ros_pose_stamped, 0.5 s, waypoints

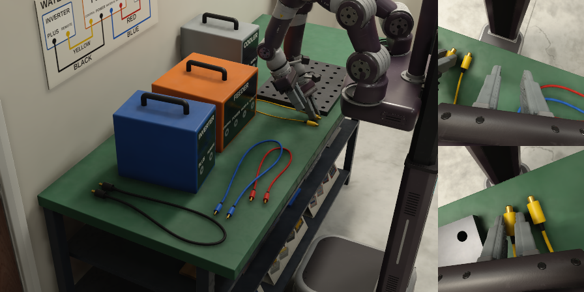R 268 -35 906, -53 11 -84, 21 98 0, 16. L 277 117 1023, -55 -8 -83, -14 99 0, 31. Base. Camera -233 1826 2019, 36 -75 -55, -90 -44 2
right_pose: {position: {x: 0.2677, y: -0.0350, z: 0.9062}, orientation: {x: -0.100, y: -0.954, z: -0.028, w: 0.281}}
right_gripper: {position: 0.0164}
left_pose: {position: {x: 0.2772, y: 0.1171, z: 1.0232}, orientation: {x: 0.068, y: -0.955, z: 0.022, w: 0.288}}
left_gripper: {position: 0.0307}
base: {forward: 0.0000, left: 0.0000, turn_left: 0.000}

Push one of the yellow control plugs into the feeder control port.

right_pose: {position: {x: 0.2715, y: -0.0842, z: 0.9685}, orientation: {x: -0.099, y: -0.954, z: -0.028, w: 0.282}}
right_gripper: {position: 0.0000}
left_pose: {position: {x: 0.2977, y: 0.0566, z: 0.9899}, orientation: {x: 0.078, y: -0.954, z: 0.024, w: 0.289}}
